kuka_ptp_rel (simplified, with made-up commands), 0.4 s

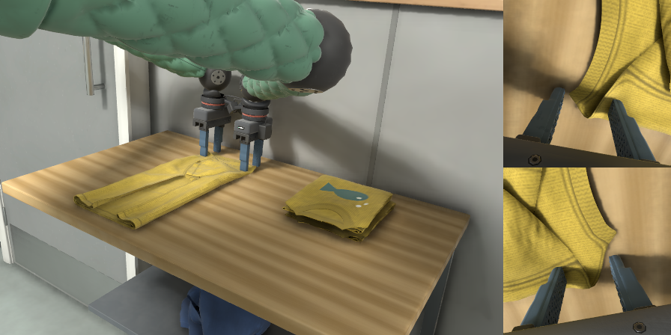R joints 76 15 -97 59 86 -76 -45, 943 -27 835, -6 0 -100, 100 1 -6, 48. L joints 84 19 -114 60 100 -67 -50, 958 118 836, -6 0 -100, -100 -1 6, 49. Torso joints 782. Base. Camera -13 -658 1283, 78 51 -37, 56 -82 5

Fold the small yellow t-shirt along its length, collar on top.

R: PTP_REL {A1 -0.03, A2 -0.01, A3 0.07, A4 -0.04, A5 0.15, A6 -0.24, A7 -0.09}
R: GRIP(44.8)
L: PTP_REL {A1 -0.09, A2 0.02, A3 0.14, A4 -0.14, A5 0.28, A6 -0.26, A7 -0.24}
L: GRIP(45.5)
